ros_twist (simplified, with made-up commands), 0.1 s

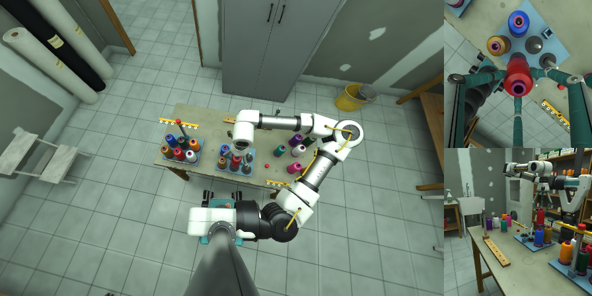R 332 -74 215, 0 0 -100, 10 -99 0, 47, tips 0 -29 198, 26 15 199, -27 16 199. Base. Camera 75 -5 1033, 36 2 -93, 3 -100 0

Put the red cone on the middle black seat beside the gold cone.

twist: {linear: {x: 0.000, y: 0.000, z: -0.108}, angular: {x: -0.04, y: 0.05, z: 0.00}}
gripper: {position: 0.033}
thumb: {thumb_x: 0.000, thumb_y: 0.000, thumb_z: 0.000}
index: {index_x: 0.000, index_y: 0.000, index_z: 0.000}
middle: {middle_x: 0.000, middle_y: 0.000, middle_z: 0.000}
cmd_vel: {linear: {x: 0.000, y: 0.000}, angular: {z: 0.00}}
